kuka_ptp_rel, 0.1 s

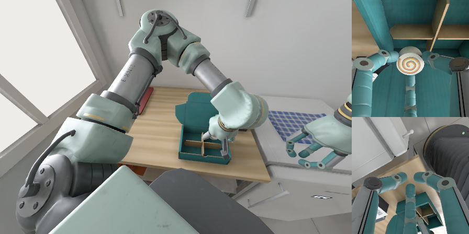R joints 104 35 -85 110 -118 124 63, 444 -149 1006, -1 -1 -100, -86 50 0, 14, tips 0 -15 146, 13 8 146, -13 8 147. L joints 117 18 -110 129 115 -101 109, 429 94 947, 39 20 -90, -81 54 -23, 44, tips 0 30 146, 26 -15 147, -25 -14 146. Torso joints 292. Base. Head 36 44. Camera 92 48 1331, 58 43 -70, 59 -81 0

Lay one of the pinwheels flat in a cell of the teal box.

R: GRIP(14.5)
L: PTP_REL {A1 -0.86, A2 -0.08, A3 -0.58, A4 -0.20, A5 -0.94, A6 -0.01, A7 0.08}
L: GRIP(28.7)
